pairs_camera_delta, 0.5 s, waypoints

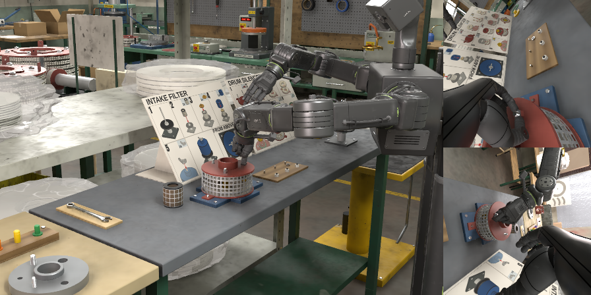R 106 -139 1849, -53 76 37, -27 27 -93, 72, tips 13 -3 104, 18 82 105, 4 81 105, -11 82 102, -23 82 89. L 66 53 1718, -19 93 30, -12 28 -95, 2, tips 15 -30 90, 15 -52 91, 5 -38 53, -9 -35 47, -18 -35 43. Base. Camera 614, 1 -96 -28

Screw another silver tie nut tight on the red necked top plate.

R: position x=+0 y=+0 z=+0 grip=-1 thumb thumb_x=+0 thumb_y=-1 thumb_z=+0 index index_x=+0 index_y=+0 index_z=-1 middle middle_x=+0 middle_y=+1 middle_z=+0 ring ring_x=+0 ring_y=-1 ring_z=+0 little little_x=+0 little_y=+0 little_z=+0 | L: position x=+0 y=+1 z=-1 rotation rx=-0.5 ry=-7.7 rz=-2.4 grip=+5 thumb thumb_x=+0 thumb_y=+4 thumb_z=+0 index index_x=+0 index_y=-3 index_z=+0 middle middle_x=+0 middle_y=+0 middle_z=+2 ring ring_x=+0 ring_y=+0 ring_z=+1 little little_x=+0 little_y=+0 little_z=+1 | base forward=+0 left=+0 turn_left=+0.0
